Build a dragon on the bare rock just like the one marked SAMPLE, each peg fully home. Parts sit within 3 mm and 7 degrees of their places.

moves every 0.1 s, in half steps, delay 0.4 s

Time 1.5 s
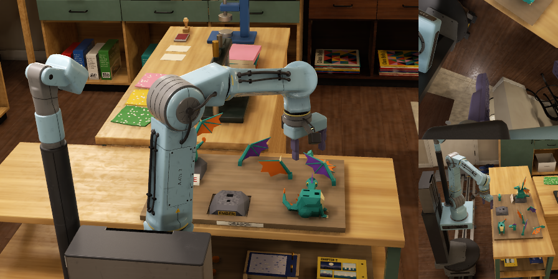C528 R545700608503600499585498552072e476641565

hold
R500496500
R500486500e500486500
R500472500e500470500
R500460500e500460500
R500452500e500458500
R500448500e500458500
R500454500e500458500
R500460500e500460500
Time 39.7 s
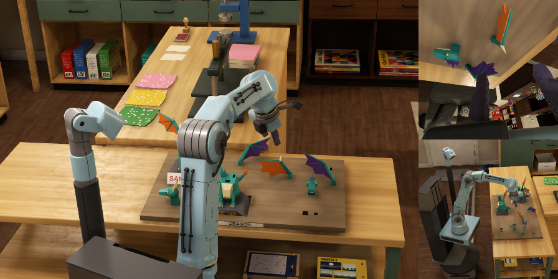C528 R540726673524596517452496588050e489679594

R513512506e523518513
Re503502502
hold
hold
R482512502500500500480
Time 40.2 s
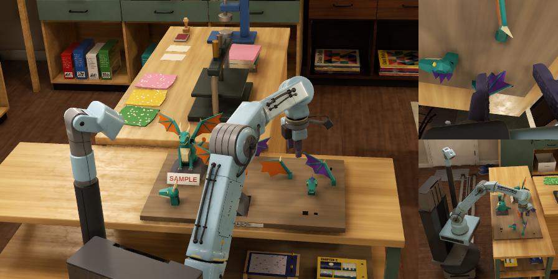C528 R555739680504600500473501596050e507693613

R463526504
R461538505
R472542505503500499500
R486546507
R495544507
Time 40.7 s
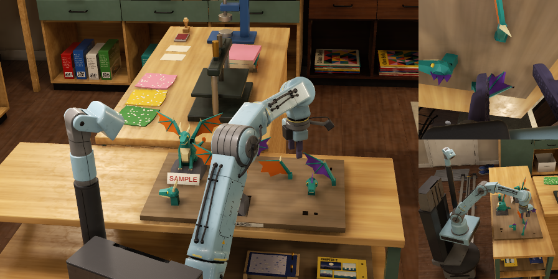C528 R554740680504600500474501596050e507693613

R498536506
R498522506
hold
hold
R500500500500500500470
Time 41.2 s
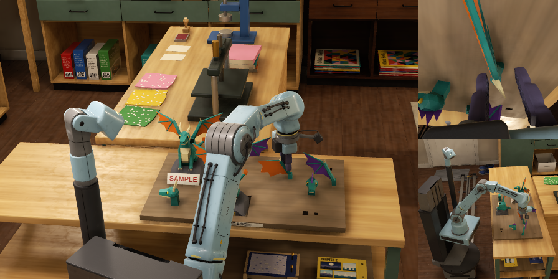C528 R548752682504600501474500597030e504692613

hold
hold
hold
hold
hold
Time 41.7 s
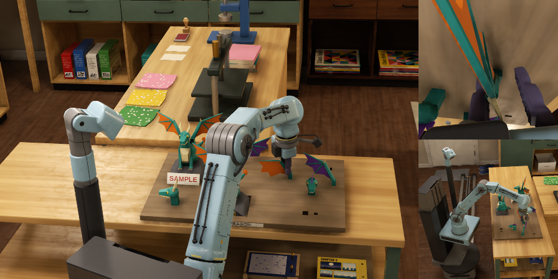C528 R548755683504600501474500596030e504692614

hold
hold
R501484498
R499468497500502500500
R493458495500514500500
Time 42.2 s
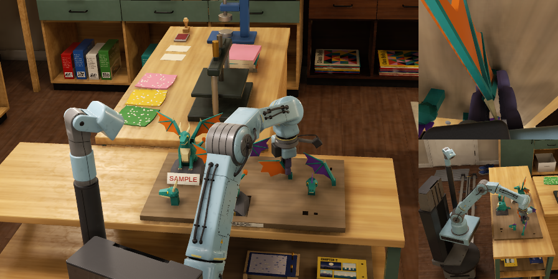C528 R547755683504600501474500596010e504692614

R487458491500532500500
R475462483502560501500
R466466475502582501500
R462470474502590501500
R462470474502594501500e455478477
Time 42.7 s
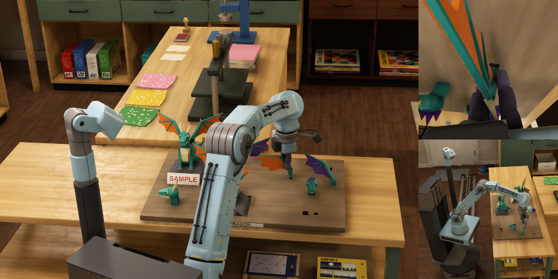C528 R547749682504600501478500598010e503691613

R462472474502594501500e456480475
R459472475502594501500e460482473
R462472474502592501500
R460474473502594501500
R460474473502594501500
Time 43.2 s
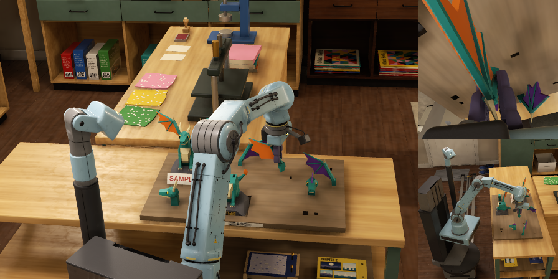C528 R538740676503600501550498587010e494686607

R460476473501594503500
R462478474501592503500
R462478474502592501500
R463480472501588503500e475488466
R463484472501588503500
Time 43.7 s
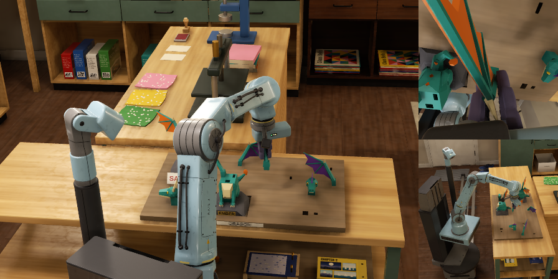C528 R528733668502600502599498515010e485680599

R462488474499586502500
R462492474499584502500
R469498479501570503500
R475504483501554503500
R485506490499532502500
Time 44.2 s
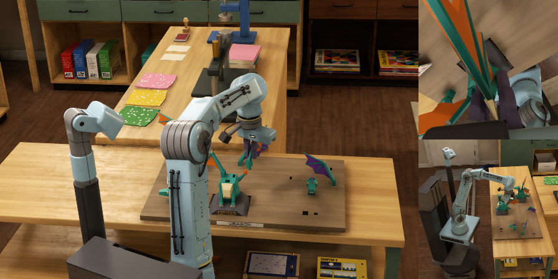C528 R517727661500600503576502435010e478677589

hold
R500500500500502500500
hold
R500500500
R500506500
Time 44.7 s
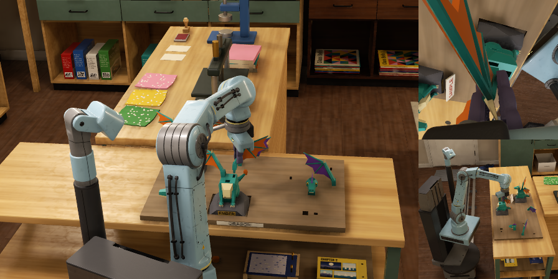C528 R510727656499600502527503404010e477674581

R498514499498500499500
R498516499
R500512500499500497500
R500512500
R500514500
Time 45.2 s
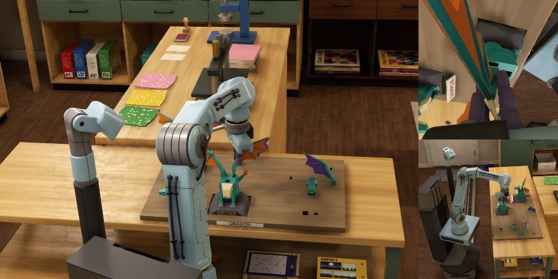C528 R510728655499600502526502404010e477674581

R500514500
R500516500
R501512498
hold
R500506500
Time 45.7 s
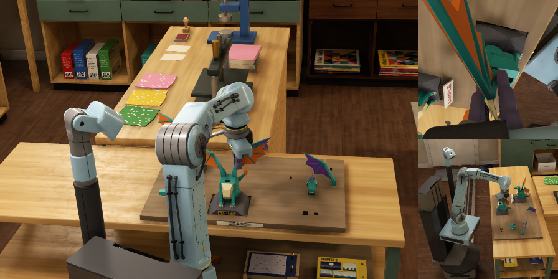C528 R510732655500600502526501404010e476674581

hold
R500506500498500499515
hold
R500504500500500500500
hold
hold
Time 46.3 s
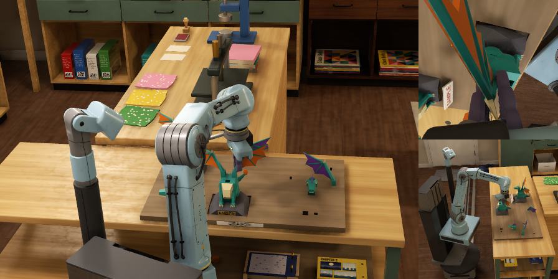C528 R510733655500600502526502404010e476674581

R499490504
R499474509
R499450509
R498424506500498500539
R480422501498474496500
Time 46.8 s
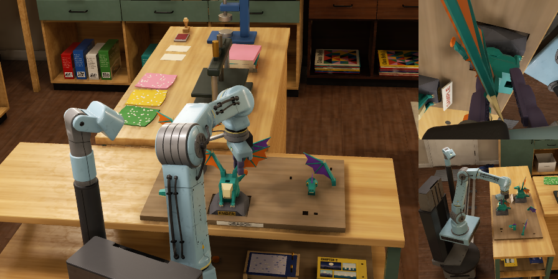C528 R510734655500600501526501404025e476675581

R459436496497440491500
R442452492493416488500
R439468490490408486500
R436478490486406485500
R437482489485406487500
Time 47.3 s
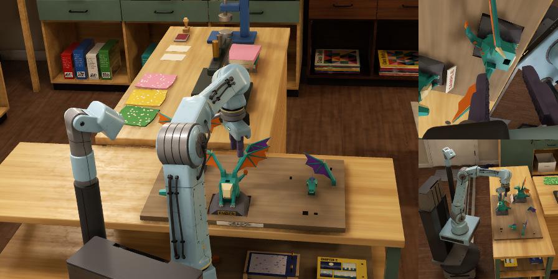C528 R506717657502600501540500408045e477675581

R438488492482406488500
R436494490479404488500
R434504491475404488500
R436510488472406488500e478500497
R435524489471408490500
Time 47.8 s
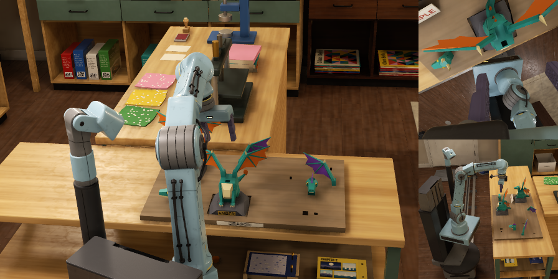C528 R490710654516599498595484473064e476673576

R436538490468410490500
R439558490465412491500
R442578489467420492500
R451592491473434494500
R461596493479452495500
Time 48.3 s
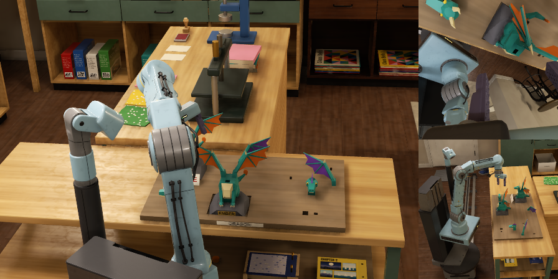C528 R472713651531595495575478562064e472673574

R475582495485470497500
R485564497491482499500
R494538498496492499500
R497514501499498502500
hold
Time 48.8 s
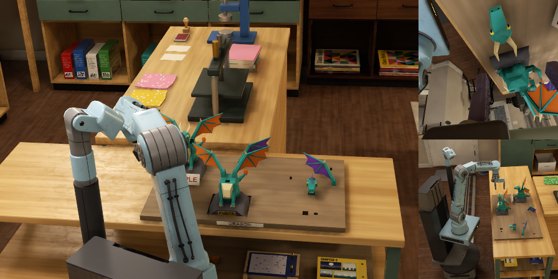C528 R459736649542591494523496597064e466674577

hold
R512518503500500500486
R523536506499500502500
R526544508
R523540506
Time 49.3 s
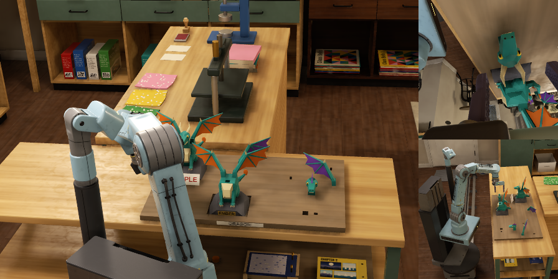C528 R457743648542590493517499599064e464675579

R517532507e491504506
R510520507
hold
R503502502
hold
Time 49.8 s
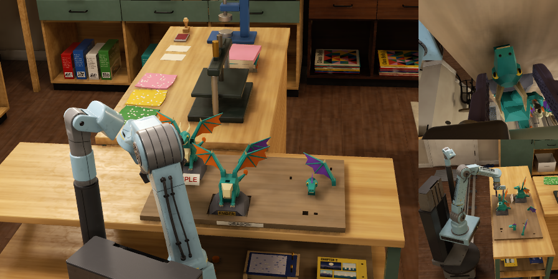C528 R463752650542591493517500599050e463676582

R500500500502500501460
R500500500502500501460
R500500500500500500460
R500500500498500499460
hold
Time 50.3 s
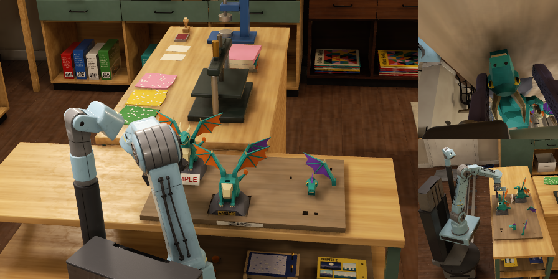C528 R463754651541591493517500599050e462677583

hold
hold
hold
R500484500
R501464498502502501500
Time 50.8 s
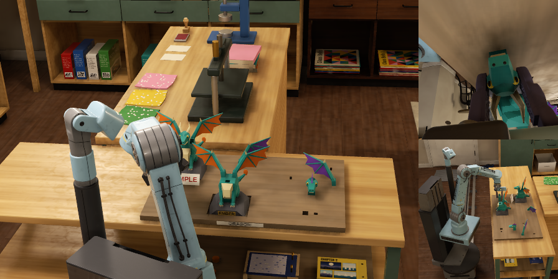C528 R463754651542591493517500599032e462677583

R503440499506510502500
R506422499513522499500
R513406499526546501500
R519402496538568501500
R524418497542580502500
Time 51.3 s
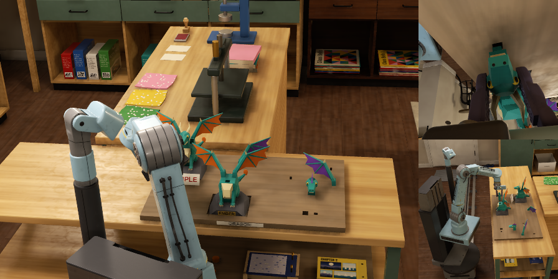C528 R464749651541591494518499598032e463676581

R524436497545586504500
R526454498545588509500
R527464496544588510500
R527472496541590511500
R525478495540588513500
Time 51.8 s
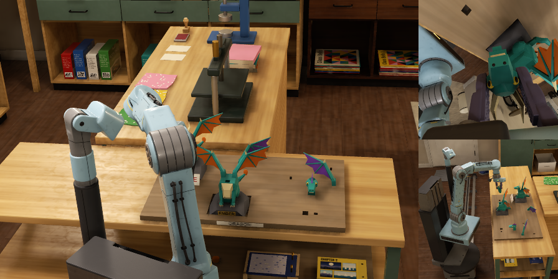C528 R468725650537593500568473568032e471673573

R524484497539588514500
R522488496536586515500
R524492497535586516500
R524494497535586519500
R524498497534586521500
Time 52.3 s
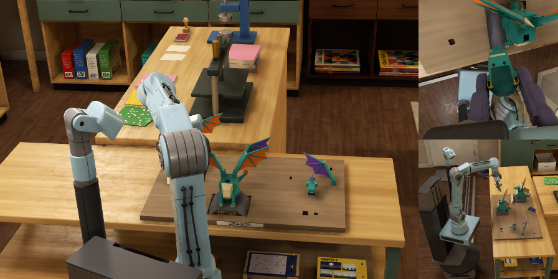C528 R476716649530595510594472482032e478672566

R524500497533584523500
R524502497532586524500e527500478
R525504495531588526500
R524508497527584528500
R525508495527586531500
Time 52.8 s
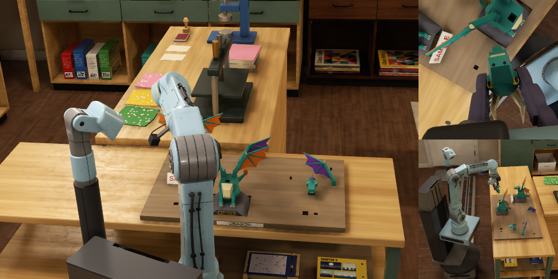C528 R482715648524595519550505413032e484671560

R525510495528588534500
R525512495526588532500
R528514495524590536500
R528516495525590539500
R528518495523590540500e512504475
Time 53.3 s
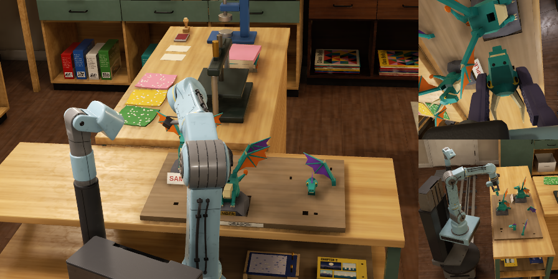C528 R489717647517595528466532412032e490671554

R528522495522588542500
R525522495517576538500
R521518495515560532500
R514512497508538520500
R506504499503518509500
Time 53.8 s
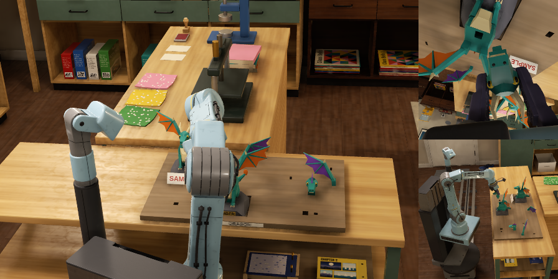C528 R496721646510592537405520477032e492672547

hold
R500500500
hold
R509502501
R528502502
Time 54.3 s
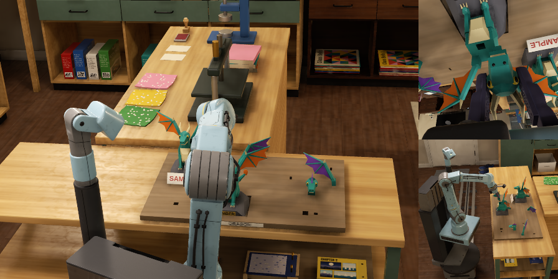C528 R500725645507591541402499518032e492672544

R537506503
R525512502
R511516502
R503514499501498498500
R501512498
R500512500500500500500
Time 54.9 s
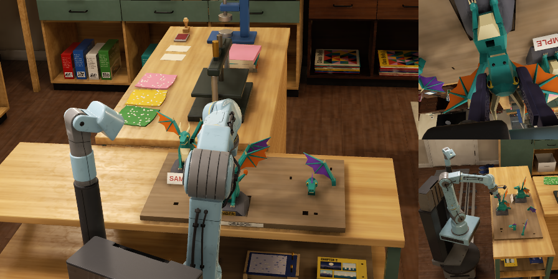C528 R505726646507591541402499518032e492672545

R500514500
R500516500
R500514500
hold
hold
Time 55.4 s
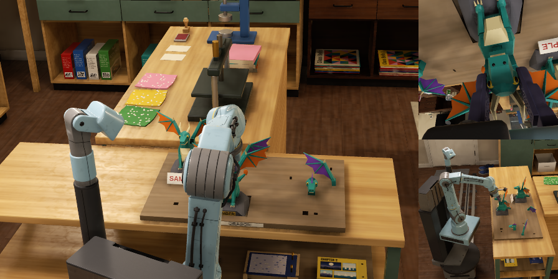C528 R506729646507591542401500517032e492672545

R500502500500500500516
hold
hold
hold
R501494498
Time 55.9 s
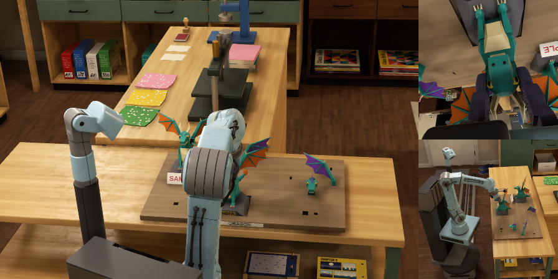C528 R506732646507590542401499517032e492672546

R505484493
R505464482
R502440472
R500422478500500500524e512504475
R503412502e505500503
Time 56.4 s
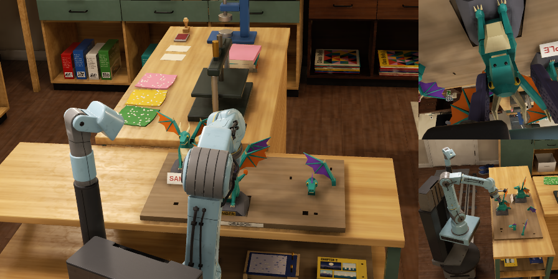C528 R506732646507590542401499517048e492672545

R504418519e492496526
R503436521e489494531
R503458517e493496524
R502482508
hold
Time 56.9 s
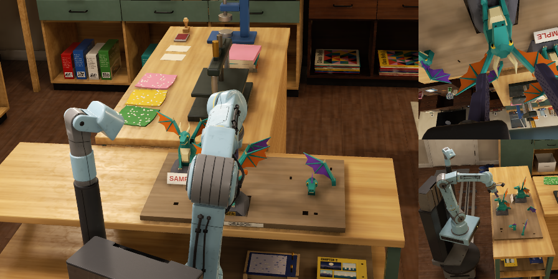C528 R507714642507590542401499517058e494673540

R500500500
hold
hold
hold
hold
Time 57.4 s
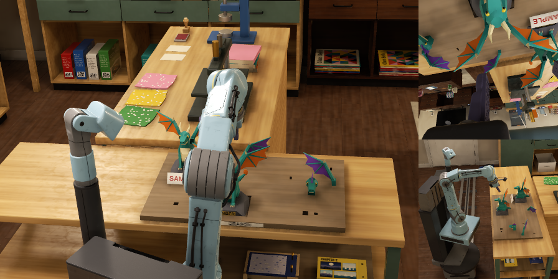C528 R508704645507590542401499517072e492672545

hold
hold
hold
hold
hold
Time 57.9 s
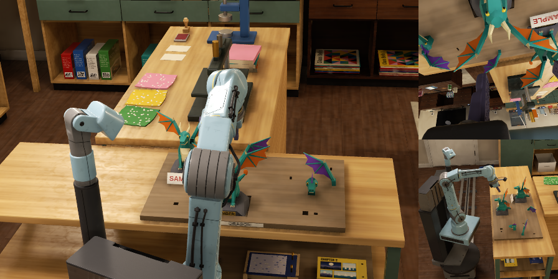C528 R508705645507590542401499517072e492672545

hold
hold
hold
hold
hold
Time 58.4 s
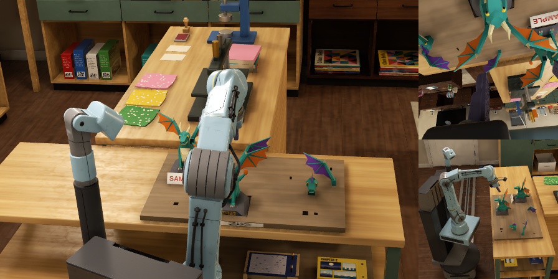C528 R508705645507590542401499517072e492672545

done
